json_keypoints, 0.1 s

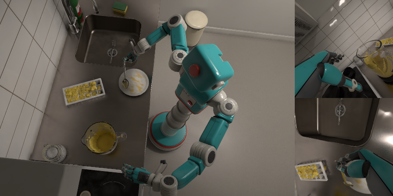R 156 -427 120, 95 -15 -26, -29 -20 -94, 0, tips 10 28 82, 17 33 83, 5 35 82, -6 28 37, -14 28 34. L 485 88 333, 10 -51 -86, -60 65 -46, 63, tips 10 8 81, 14 -69 82, 3 -70 83, -8 -70 80, -19 -69 68. Camera 484 107 1153, -26 -24 -94, -77 63 5
{"right": {"points": [42.1, -409.2, 151.4, 159.3, -425.3, 128.9, 153.5, -429.3, 110.2], "thumb": [9.6, 27.7, 81.9], "index": [16.6, 33.3, 82.8], "middle": [4.7, 35.3, 82.3], "ring": [-6.3, 28.0, 37.2], "little": [-14.3, 27.8, 33.8]}, "left": {"points": [472.3, 148.2, 435.6, 459.5, 114.7, 313.7, 509.8, 60.3, 351.9], "thumb": [9.9, 7.6, 81.3], "index": [13.9, -69.5, 82.1], "middle": [2.6, -69.8, 82.7], "ring": [-8.3, -70.2, 80.2], "little": [-18.6, -68.7, 67.6]}}

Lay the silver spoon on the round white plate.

{"right": {"points": [28.0, -410.7, 126.5, 145.7, -425.6, 105.7, 140.2, -427.7, 86.2], "thumb": [16.1, 52.9, 66.8], "index": [12.2, 22.2, 77.3], "middle": [2.8, 20.9, 73.1], "ring": [-6.4, 27.7, 37.1], "little": [-14.0, 27.4, 33.8]}, "left": {"points": [472.3, 147.9, 435.7, 459.5, 114.4, 313.9, 509.8, 60.0, 352.0]}}
